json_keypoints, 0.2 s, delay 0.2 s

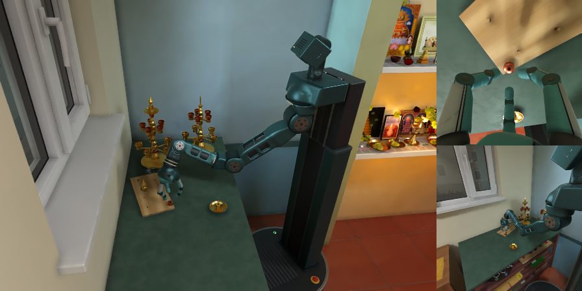R 617 -168 75, -1 0 -100, -90 -44 1, 39, tips 0 -28 152, 23 14 153, -24 14 153. Base. Camera 948 925 1019, -40 -76 -51, -89 45 3
{"arm": {"points": [617.4, -167.4, 195.2, 642.8, -154.9, 74.9, 590.3, -180.8, 75.4], "thumb": [0.0, -27.7, 152.4], "index": [23.5, 13.5, 152.5], "middle": [-24.1, 13.9, 152.6]}, "base": [0.0, 0.0, 0.000]}

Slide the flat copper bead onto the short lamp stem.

{"arm": {"points": [617.3, -167.7, 187.1, 643.0, -155.0, 66.9, 590.2, -180.9, 67.3], "thumb": [0.0, -27.9, 152.9], "index": [23.8, 13.6, 152.6], "middle": [-24.5, 14.0, 152.7]}}
